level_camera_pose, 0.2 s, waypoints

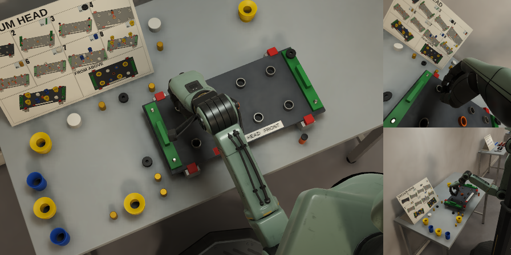R -10 1265 495, -1 100 0, -40 -1 92, 18, tips 19 35 149, 31 73 150, 8 73 150, -13 52 68. Base. Camera 2245, 1 94 33, 100 -1 0
R497816374499600500460499592018t500500500i500500500m500500500r500500500 B500500500

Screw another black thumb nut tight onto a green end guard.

R511816376500600500466499594004t501514496i499492498m500493497r500499500
